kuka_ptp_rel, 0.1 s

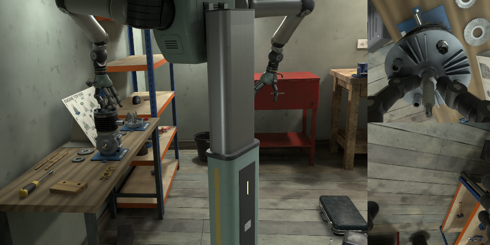R joints 84 137 -120 105 -44 7 6, 94 -634 202, 26 5 -96, 62 76 21, 117, tips 0 -68 145, 23 67 147, 0 67 147, -23 67 147. L joints 103 13 -127 88 -56 14 -8, 554 82 259, 0 0 -100, 99 12 0, 16, tips 0 17 144, 23 -86 141, 0 -16 146, -23 -85 143. Torso joints 920. Base. Camera -784 1034 596, 64 -72 -27, -76 -65 -5

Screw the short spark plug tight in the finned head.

R: PTP_REL {A1 -0.10, A2 0.08, A3 0.17, A4 0.10, A5 -0.07, A6 0.04, A7 0.03}
R: GRIP(117.7)
L: PTP_REL {A1 0.10, A2 -0.02, A3 0.18, A4 0.30, A5 -0.36, A6 -0.48, A7 -11.19}
L: GRIP(1.1)
L: SET_index({index_x 0.0, index_y 2.8, index_z 0.9})
SET_torso({t1 -0.9})
